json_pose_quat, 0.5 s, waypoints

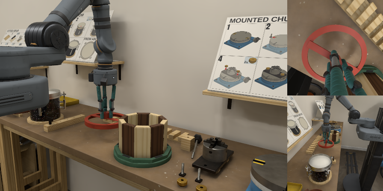R 487 37 95, -1 -1 -100, 99 -11 -1, 28. Base. Camera -251 -704 414, 79 58 -22, 59 -81 1
{"arm": {"position": [0.487, 0.037, 0.095], "rotation": [0.001, -0.745, -0.667, 0.007], "gripper": 0.028}, "base": [0.000, 0.000, 0.000]}

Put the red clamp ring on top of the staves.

{"arm": {"position": [0.469, -0.046, 0.194], "rotation": [0.004, -0.761, -0.649, 0.000], "gripper": 0.018}}
